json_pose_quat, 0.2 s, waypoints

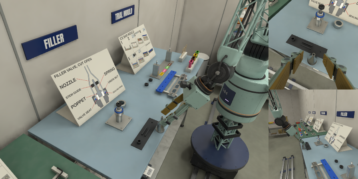R 713 256 103, 50 -22 -84, -41 -91 0, 73. Base. Camera 1046 891 751, -20 -79 -58, -97 22 4
{"arm": {"position": [0.713, 0.256, 0.103], "rotation": [0.060, 0.937, -0.203, 0.277], "gripper": 0.073}, "base": [0.000, 0.000, 0.000]}

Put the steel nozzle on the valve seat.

{"arm": {"position": [0.714, 0.256, 0.100], "rotation": [0.059, 0.938, -0.201, 0.277]}}
